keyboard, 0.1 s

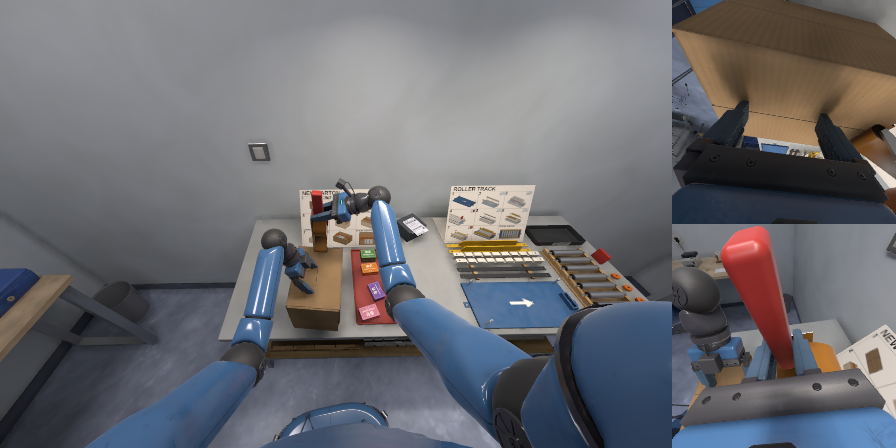R -69 538 568, -91 41 10, 5 -13 99, 26. L -91 721 425, 43 90 -3, 5 1 100, 94. Base. Camera 931, 0 72 70, 100 0 0

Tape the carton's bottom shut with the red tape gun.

R> x26 L> a12 w6 l3
